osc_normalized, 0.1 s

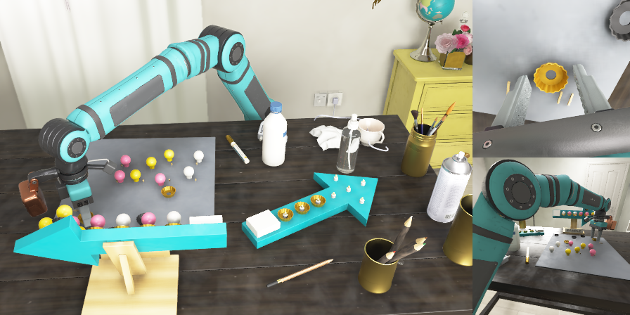R 883 -270 27, 0 0 -100, 68 73 0, 51. Camera 1551 369 834, -75 -27 -60, -33 94 0

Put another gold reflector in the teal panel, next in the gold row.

[0.000, 0.000, 0.000, 0.000, 0.000, 0.000, 0.07]
